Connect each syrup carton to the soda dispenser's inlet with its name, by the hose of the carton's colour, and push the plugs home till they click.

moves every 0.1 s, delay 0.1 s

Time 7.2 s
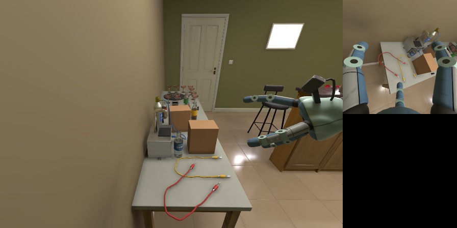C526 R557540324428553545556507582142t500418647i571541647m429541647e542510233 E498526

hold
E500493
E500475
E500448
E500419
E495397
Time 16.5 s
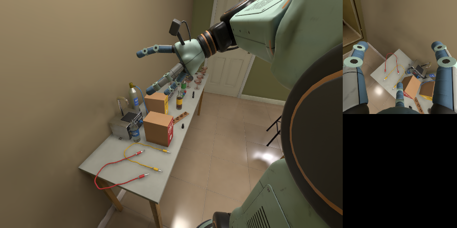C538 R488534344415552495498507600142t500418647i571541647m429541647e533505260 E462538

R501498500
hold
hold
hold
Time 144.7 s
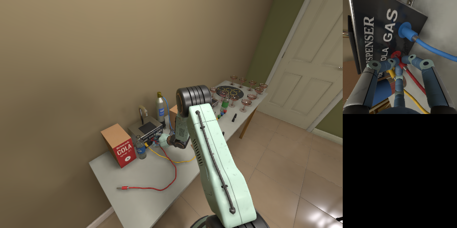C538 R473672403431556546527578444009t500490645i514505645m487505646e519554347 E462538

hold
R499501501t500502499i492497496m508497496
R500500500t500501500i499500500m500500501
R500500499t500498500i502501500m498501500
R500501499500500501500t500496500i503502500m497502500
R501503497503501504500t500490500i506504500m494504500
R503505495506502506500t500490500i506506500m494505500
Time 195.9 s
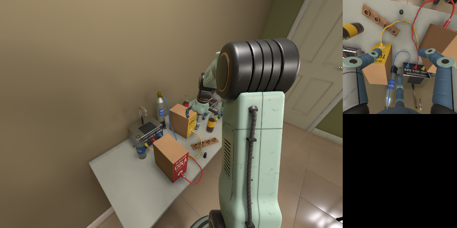C538 R536618395492599511409497458089t500447647i546526646m454526647e537516311 E462538

hold
hold
hold
hold
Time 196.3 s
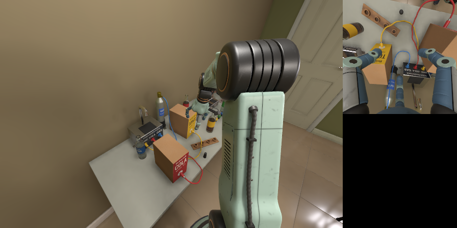C538 R536618395492599511409497458089t500447647i546526646m454526647e537516310 E462538

done
